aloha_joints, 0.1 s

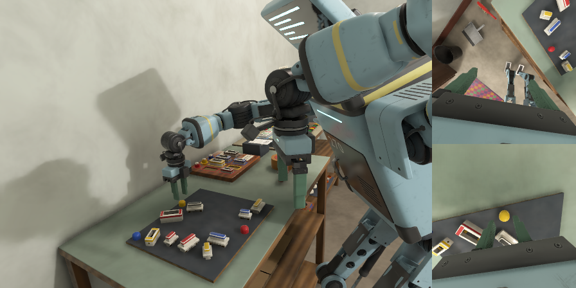R joints 108 17 -92 53 -94 82 -109, 647 -163 59, 0 0 -100, -57 -82 0, 38. L joints 7 133 32 133 126 -68 55, 345 260 267, 0 0 -100, 0 -100 0, 110. Torso joints 420. Base. Camera 488 774 539, 1 -95 -30, -100 2 -9
[0.126, 2.316, 0.556, 2.325, 2.192, -1.195, 0.964, 1.00, 1.876, 0.294, -1.598, 0.923, -1.632, 1.440, -1.903, 0.35, 0.420, 0.000, 0.000, 0.000]

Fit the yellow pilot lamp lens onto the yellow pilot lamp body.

[0.126, 2.316, 0.556, 2.325, 2.192, -1.196, 0.964, 1.00, 1.854, 0.292, -1.603, 0.915, -1.642, 1.417, -1.906, 0.35, 0.420, 0.000, 0.000, 0.000]
